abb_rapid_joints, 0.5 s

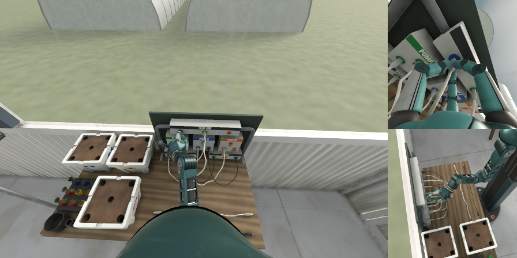R joints 1 2 116 31 -65 43, 600 22 1101, 96 -14 -22, -1 -87 49, 8, tips 0 -12 151, 9 5 151, -13 7 152. Torso joints 801. Base. Camera 108 -8 1694, 67 -7 -74, -10 -100 0
MoveAbsJ [1.3,2.3,115.7,31.3,-65.0,43.3], vmax, fine, tool0;
g_MoveTo 7.8;
Set_thumb [0.0,-12.2,151.0];
Set_index [8.7,5.0,151.4];
Set_middle [-12.5,7.2,151.7];
Set_torso [800.6];
Set_base [0.0,0.0,0.0];

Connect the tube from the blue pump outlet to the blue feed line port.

MoveAbsJ [1.8,5.1,112.6,31.8,-65.1,42.9], vmax, fine, tool0;
g_MoveTo 49.0;
Set_thumb [0.0,24.8,121.0];
Set_index [-32.3,-19.0,103.3];
Set_middle [31.5,-18.8,101.7];
Set_base [-0.2,0.0,0.0];
